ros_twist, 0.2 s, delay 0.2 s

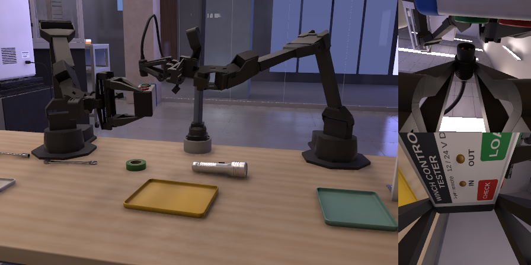R 382 -118 233, 29 96 -3, 11 0 99, 65. L 325 -109 327, -9 -98 15, 99 -10 -10, 23. Camera 1285 108 395, -97 -8 -25, -8 100 1

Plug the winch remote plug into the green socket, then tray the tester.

right_twist: {linear: {x: 0.000, y: 0.000, z: 0.000}, angular: {x: 0.00, y: 0.00, z: 0.00}}
right_gripper: {position: 0.059}
left_twist: {linear: {x: 0.005, y: 0.009, z: -0.029}, angular: {x: -0.09, y: -0.01, z: 0.06}}
left_gripper: {position: 0.013}
